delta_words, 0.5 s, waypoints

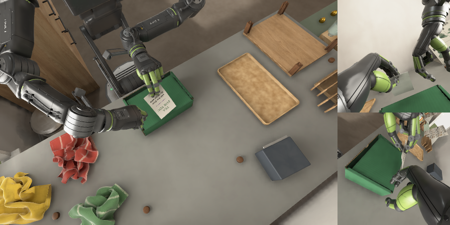R -166 607 224, -3 100 -1, 86 3 52, 38, tips 15 20 124, 24 73 125, 6 73 125, -10 40 66, -21 39 59. L -87 555 315, 29 66 -69, -40 74 54, 0, tips 15 -41 123, 23 -53 125, 6 -54 124, -10 -43 57, -22 -41 52. Base. Camera 741, -6 92 39, 100 6 0

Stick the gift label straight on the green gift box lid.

R right 0 tipaway 0 open 1t500500500m500501500l500500500 L left 2 down 18 away 6 tipnear 5 cw 7 tipleft 7t501498499i500501499m500502499r500500501l501500500 B500500500
